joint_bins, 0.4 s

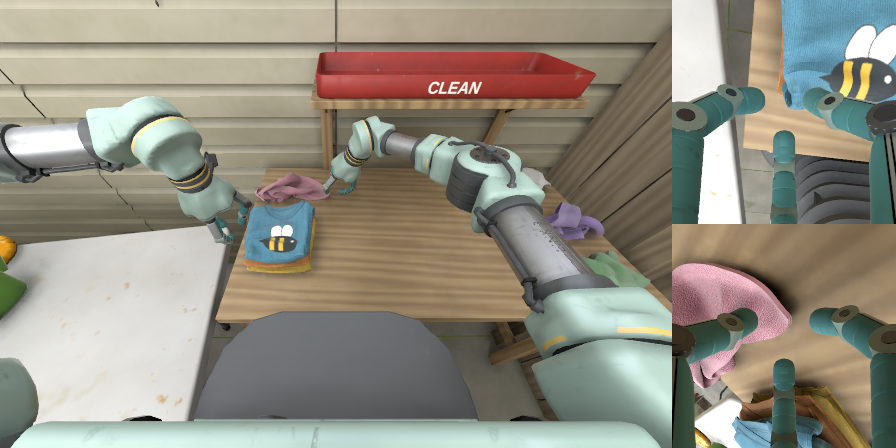R joints 88 9 -98 51 -97 65 6, 698 9 61, 27 37 -89, -91 -20 -36, 43, tips 0 -30 147, 25 15 147, -25 15 147. L joints 108 53 -100 126 -120 101 -10, 436 238 159, 17 0 -99, 63 -77 11, 33, tips 0 25 146, 21 -12 147, -21 -12 147. Torso joints 266. Base. Head 0 48. Camera 105 1 539, 67 0 -75, 0 -100 0

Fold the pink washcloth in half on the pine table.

119 113 133 90 139 136 120 77 128 128 128 128 128 128 128 128 128 128 128 128 128 128 128 128 60 128 128 128 128 128 128 128 128 128 128 128 128 128 128 128
